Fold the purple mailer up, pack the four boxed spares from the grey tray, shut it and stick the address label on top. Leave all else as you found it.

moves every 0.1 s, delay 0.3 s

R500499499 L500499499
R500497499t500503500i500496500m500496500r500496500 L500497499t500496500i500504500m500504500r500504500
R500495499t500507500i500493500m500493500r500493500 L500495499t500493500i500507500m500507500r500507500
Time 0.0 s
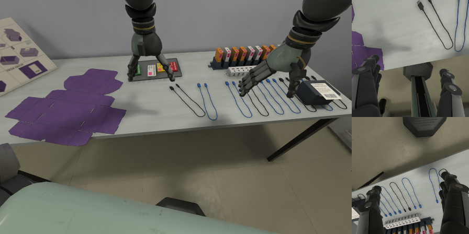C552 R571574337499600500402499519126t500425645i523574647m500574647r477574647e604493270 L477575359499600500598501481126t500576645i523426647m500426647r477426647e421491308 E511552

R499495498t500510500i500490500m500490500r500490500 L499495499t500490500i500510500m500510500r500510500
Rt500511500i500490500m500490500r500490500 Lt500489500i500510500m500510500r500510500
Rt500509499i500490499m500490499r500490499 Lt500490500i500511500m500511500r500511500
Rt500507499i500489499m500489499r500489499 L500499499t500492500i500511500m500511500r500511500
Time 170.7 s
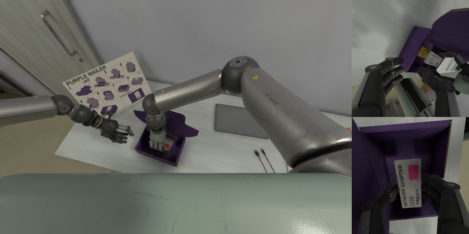C560 R478682315500600495467496406045t500467645i523530646m500530646r477530646e541572321 L437667320558581492581443515030t500525645i523477647m500477647r477477646e363558277 E500560

R501503499t500509498i500495499m500496499r500496499
R501501499t500503500i500498500m500499500r500498500
Rt500499500i500501500m500501500r500501500
hold
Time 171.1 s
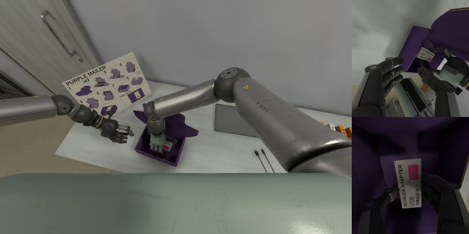C560 R477687316499600496467496406045t500467645i523530646m500530646r477530646e540575320 L437667320558581492581443515030t500525645i523477647m500477647r477477646e362558277 E500560

Rt500499500i500501500m500501500r500501500
Rt500499500i500501500m500501500r500501500
Rt500497500i500503500m500503500r500503500
Rt500495500i500504500m500504500r500504500
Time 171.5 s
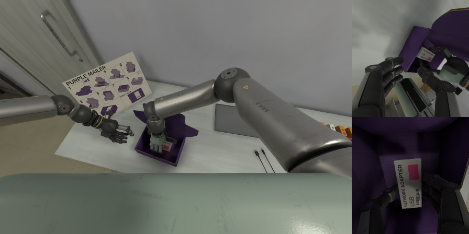C560 R477688316499600496467496406049t500465645i523532647m500532646r477532646e540575320 L437667320558581492581443515030t500525645i523477647m500477647r477477646e362558277 E500560

Rt500496500r500504500
Rt500498500i500503500
hold
Rm500501500
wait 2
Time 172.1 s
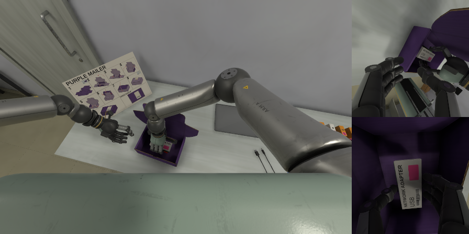C560 R477688316499600496467496406057t500462645i523536647m500536646r477536646e540576320 L437667320558581492581443515030t500525645i523477647m500477647r477477646e362558277 E500560

hold
hold
R502499499
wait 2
R501499499
hold
R501496499t500499500i500501500m500502500r500502500
R501481499
R501464499t500498500i500502500e504476508
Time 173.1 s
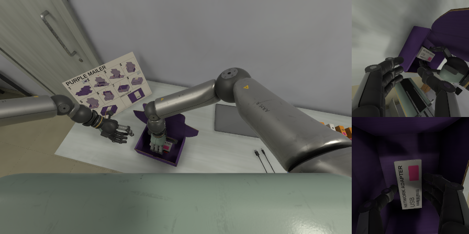C560 R478688315499600496467496406057t500462645i523536647m500536646r477536646e540575320 L437667320558581492581443515030t500525645i523477647m500477647r477477646e362558277 E500560

R501455499
R501459499m500501500r500501500
R501475499
R501491499
